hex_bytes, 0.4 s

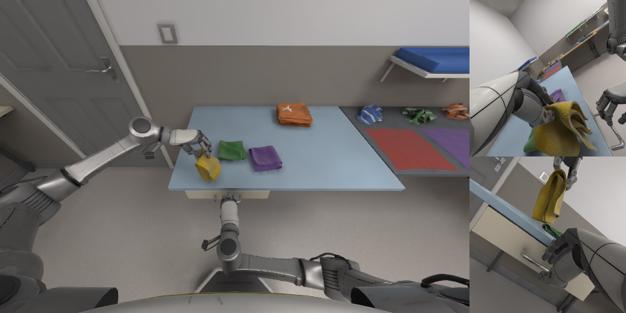R -33 673 311, 0 81 59, 0 -59 81, 24, tips 15 31 134, 25 71 136, 6 72 135, -12 72 132. L -116 461 424, 43 90 7, -88 44 -15, 6, tips 16 -37 135, 27 -58 136, 6 -60 138, -11 -54 132. Base. Head 0 48. Camera 1383, 0 74 67, 100 0 0

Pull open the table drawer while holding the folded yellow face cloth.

8057FC82D800800800C33800800800800800800800800800800800800800800800800800800FF2800800800800800800800800800800800800800800800800800
